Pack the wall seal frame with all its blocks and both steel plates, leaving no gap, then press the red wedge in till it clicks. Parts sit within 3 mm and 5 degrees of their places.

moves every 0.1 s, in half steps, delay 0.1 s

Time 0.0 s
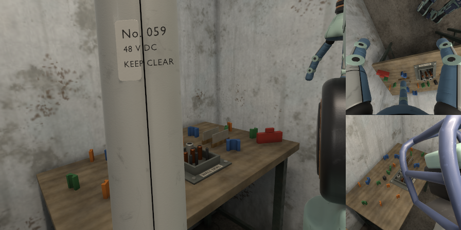C514 R603515382501600500400501510142t500418647i571541647m429541647e554430313

hold
B502500503
B508498512
B516497523
B523495535
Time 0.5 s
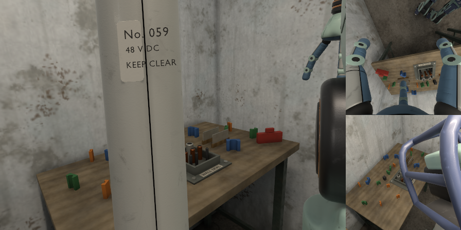C514 R602515383501600501400501508142t500418647i571541647m429541647e554430315

B530494546
B537494555
B542493562
B546493568
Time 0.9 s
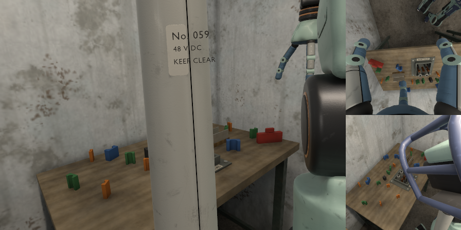C514 R591515406501600501400501492142t500418647i571541647m429541647e555430328

B549493573
B550493576
B551492577
B551492576
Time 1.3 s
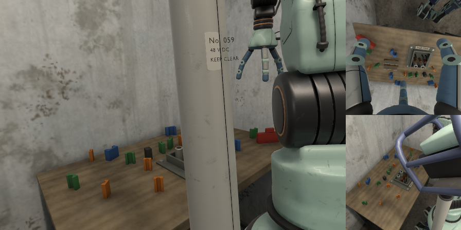C514 R573515432501600500404501473142t500418647i571541647m429541647e552430350

B549493573
B545493568
B541493563
B536494554
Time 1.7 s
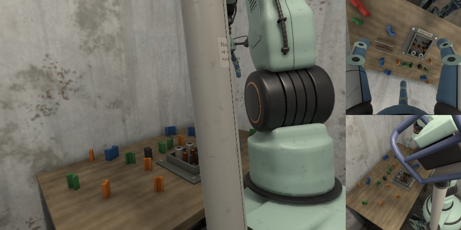C514 R543515458501600500413501450142t500418647i571541647m429541647e544430372

B530495545
B523496534
B515497524
B508498512
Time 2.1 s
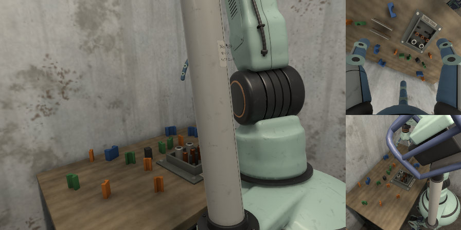C514 R525515469501600500420501440142t500418647i571541647m429541647e536430384

hold
hold
hold
hold
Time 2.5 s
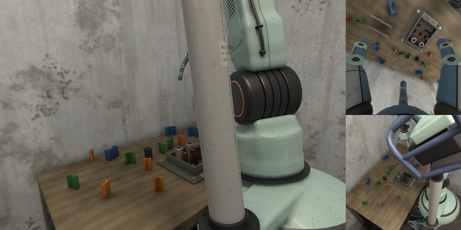C514 R524515469500600501421501439142t500418647i571541647m429541647e535430386

hold
Rt500506500i496498500m492505496
Rt500513503i492495501m480511487
Rt500522505i491495501m477513483
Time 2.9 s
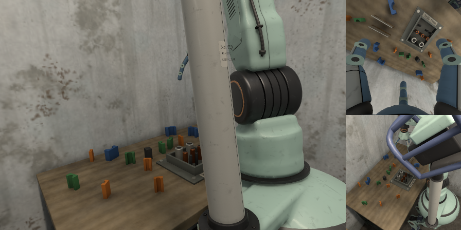C514 R524515469500600501421501439142t500421647i569540647m426543645e535430386

Rt500523504i490494501m480511483
Rt500518502i490494500
Rt500512499i490494499
Rt500509499i491495499
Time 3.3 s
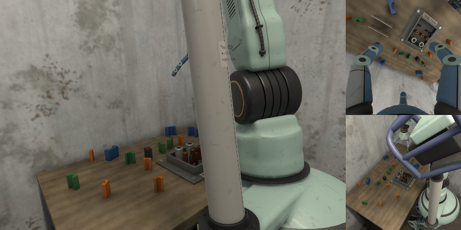C514 R524515469500600501421501439137t500446651i556532648m404555628e535430386

Rt500509498
Rt500509497
Rt500508497
Rt500508496
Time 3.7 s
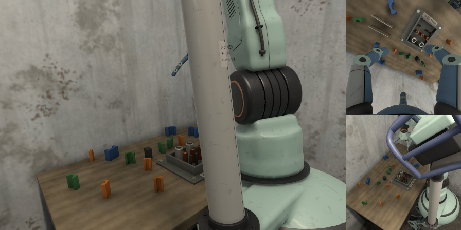C514 R524515469500600501421501439125t500456649i550529647m404555628e535430386

Rt500506497
R497502500500502500500t500503499
R487510499500516500500
R472520499500534500500t500499501
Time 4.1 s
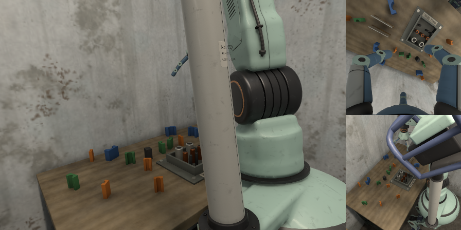C514 R523515469500600501420501440120t500464646i549528647m404555628e535430386

R446536498500560500500t500498501
R425550495500582500500
R413560496500596500500
R408564496500604500500
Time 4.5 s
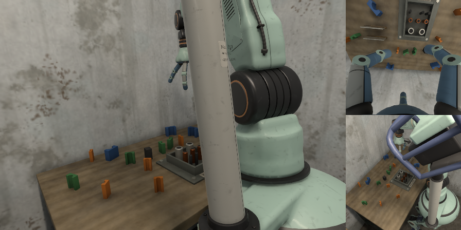C514 R510524468501600501401501486121t500463647i549528647m404555628e533431389

R408564496500608500500
R408562496502606501500
R408562496502604501500
R408562496500606503500
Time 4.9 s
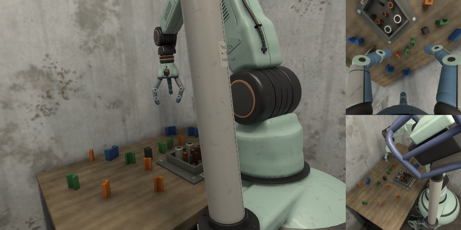C514 R490538467501600501421501561121t500462647i549529647m404555628e525435397

R408564496500606503500
R408564496502606501500
R408562496502606501500
R409562497502604501500
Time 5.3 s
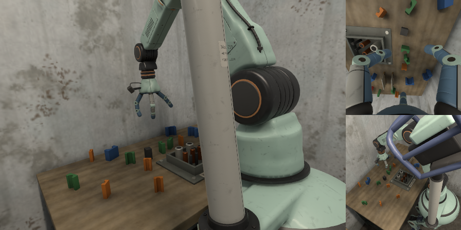C514 R469552466501600500489500599121t500462647i549529647m404555628e514443405

R408564496502606501500
R406562498502604501500
R408562499502600501500
R411562499502592501500
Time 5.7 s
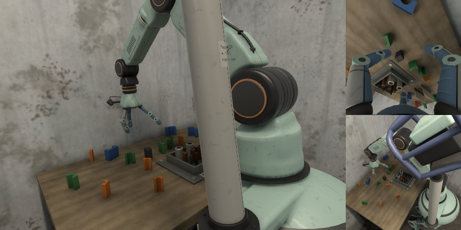C514 R449566465501600500563499578121t500462647i549529647m404555628e501454412

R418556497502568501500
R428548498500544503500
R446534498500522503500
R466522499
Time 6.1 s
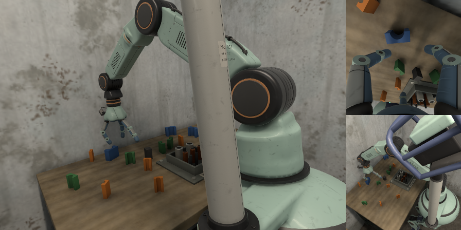C514 R433577464501600500590500544121t500462647i549528647m404555628e488468416

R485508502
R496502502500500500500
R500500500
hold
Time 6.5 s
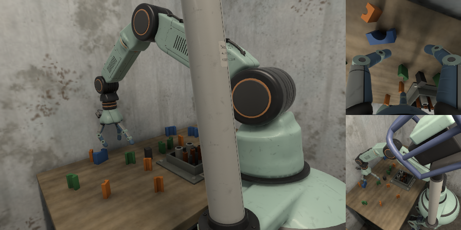C514 R429580464500600500591500541121t500462647i549528647m404555628e485472417

R500498500
R506488500
R516478500500504500500
R543474500500514500500
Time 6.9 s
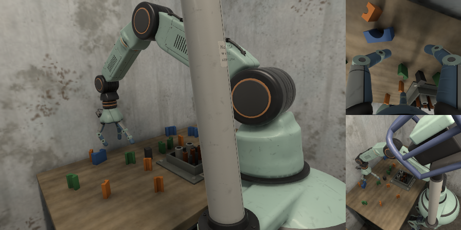C514 R429578464500600500591500541121t500462647i549528647m404555628e486471416

R571478501500522500500
R599486502500528500500
R615494502500534500500
R622498501500536500500
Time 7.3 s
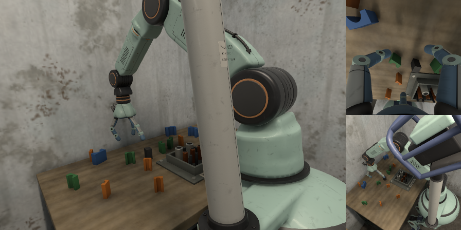C514 R447574464499600500597500523121t500462647i549528647m404555628e494461415

R622500501498536499500
R621500502500536497500
R621500502500536497500
R622500501500536497500
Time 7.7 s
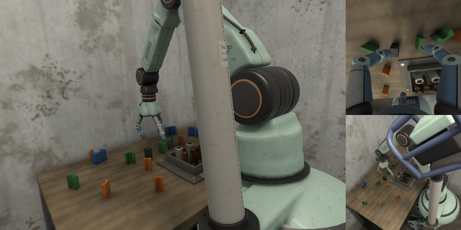C514 R473574465499600500600501496121t500462647i549528647m404555628e507451414

R623500502498536499500
R621500502500536500500
R621500502501536498500
R621500502500536497500
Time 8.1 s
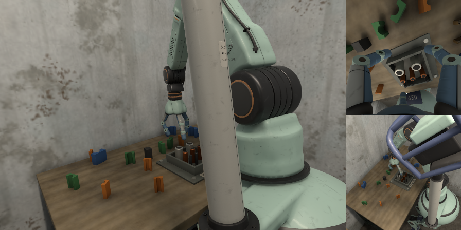C514 R500574466499600500595501468121t500462647i549528647m404555628e519446413

R621498502500536497500
R621500502500536497500
R619500501498534499500
R618502502500534500500
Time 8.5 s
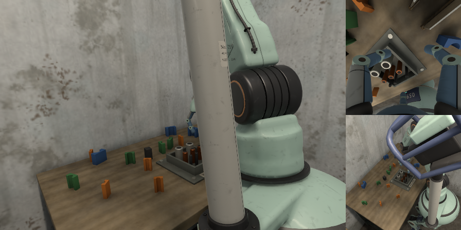C514 R527574466499600500583501444121t500462647i549528647m404555628e530443413

R614506504501532498500
R601516503500522497500
R582524503500512497500
R557524502500506497500
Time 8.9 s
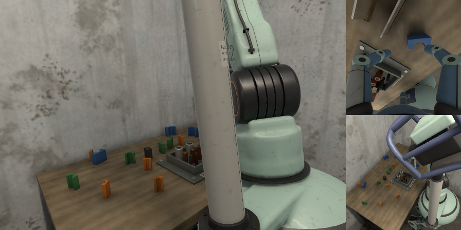C514 R551577467499600500570501428121t500462647i549528647m404555628e541443416

R534518501
R514510499
R503502500
R500500500500500500500
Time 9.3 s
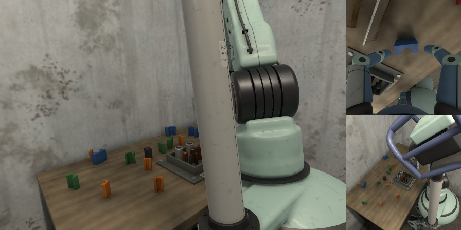C514 R557580467500600500568500427121t500462647i549528647m404555628e545446419

hold
hold
R500508500t500502499
R498516499
R498526499t500502499
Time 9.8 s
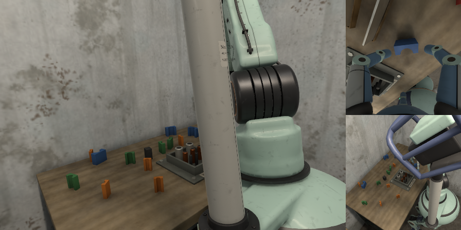C514 R557580467500600500568500427121t500463647i549528647m404555628e545446420

R498534499t500502498
R499530502500498500500t500502499
R500520500
R500510500
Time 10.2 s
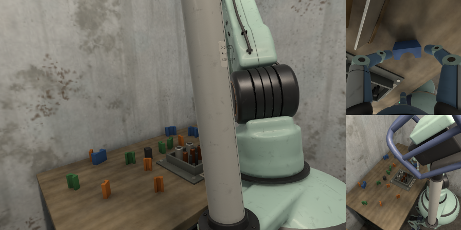C514 R557587467500600500569500427119t500466645i549528647m404555628e545450424

hold
hold
hold
Rt500503500i491495500
hold
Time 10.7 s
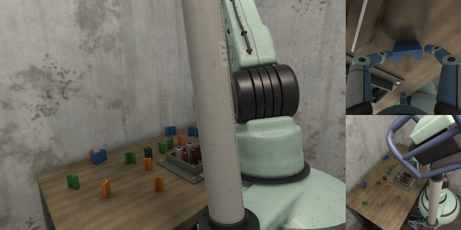C514 R557588467500600500569500428118t500466645i549528647m404555628e545450425

Rt500503500i492495500
Rt500503499i492495499
Rt500506498i492494499
Ri493493499
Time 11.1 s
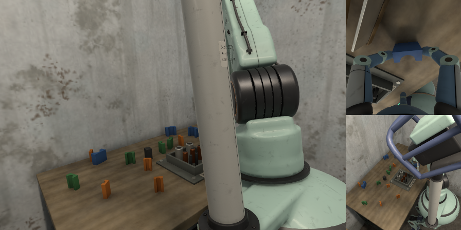C514 R557588467500600500569500428112t500468645i542526647m404555628e545450425

Rt500507497i493492499
Rt500508497i494491499
Rt500509497i494490499
hold
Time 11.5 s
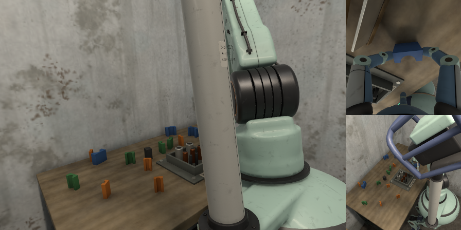C514 R557588467500600500569500428111t500470644i543526647m404555628e545450425

hold
R500484500
R500464500
R498438499
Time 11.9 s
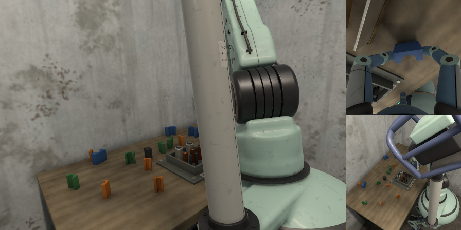C514 R557586467500600500569500428112t500470644i544525647m404555628e545450424

R494418498500498500500
R477420493500490500500
R454436486500482500500
R422464477498470499500
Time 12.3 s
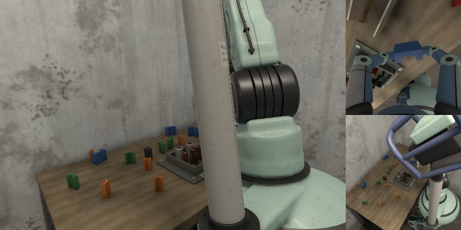C514 R554570466500600500573500431112t500471644i544525647m404555628e543441413

R397488468498460499500
R384500465498454499500
R381502462497452500500
R380502461499452502500
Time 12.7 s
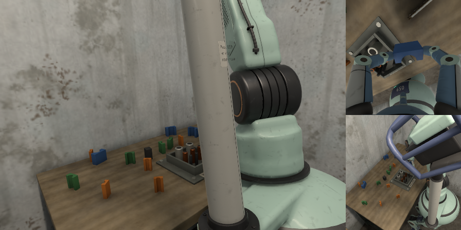C514 R531567459502600500590498456112t500471644i545525647m404555628e534437404

R380504461499452502500
R384504465499454502500
R393504467499458502500
R418502476499468502500
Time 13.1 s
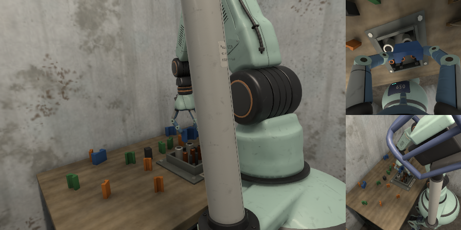C514 R506567450502600500599498490112t500471644i545525647m404555628e526437400

R449502485499480502500
R475502492499490502500
hold
R499500502
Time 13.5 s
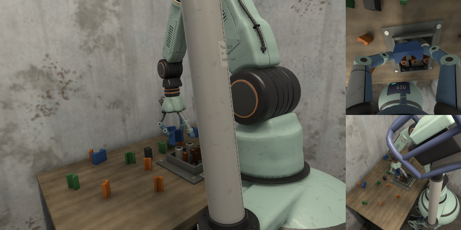C514 R496568447503600500600498504112t500471644i545525647m404555628e521437399

hold
R500502500
R498514496498506499500
R497526492497510497500
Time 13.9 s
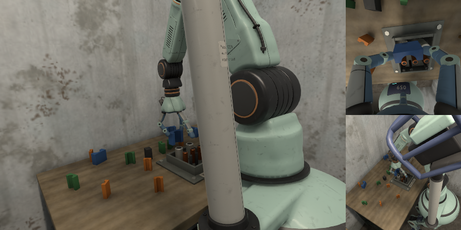C514 R496568447502600499600498503112t500471644i545525647m404555628e521438400

R495530493498508499500
R497528497
R501524498
R503522497
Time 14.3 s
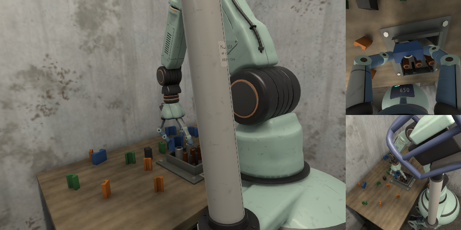C514 R495574446503600498600497498112t500471644i545525647m404555628e519440404

R503522497
R501524498
R500526500
R500530500
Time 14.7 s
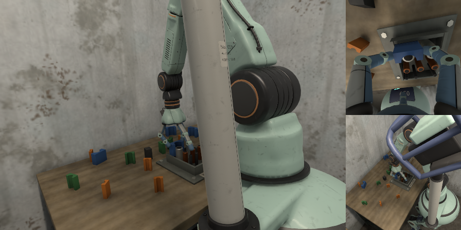C514 R496580445503600498600497498112t500471644i545525647m404555628e517443407

R500532500
R500528500
R500516500
R500506500
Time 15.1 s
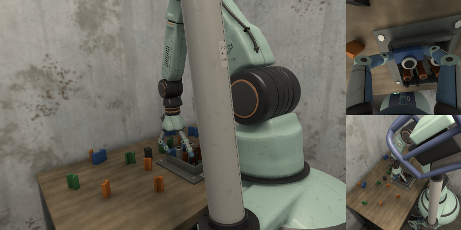C514 R496586445503600498600497498111t500471644i545525647m404555628e514446411

hold
hold
Rt500495500i504502500
Rt500492500i507504500
Rt500492500i508505499
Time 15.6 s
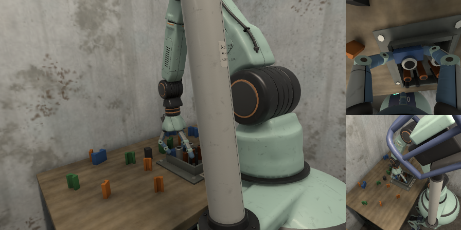C514 R496586445503600498600497498112t500471644i545526647m404555628e514446411

Rt500494501i505503500
Rt500499501i500501500
Rt500502501i497499500
hold
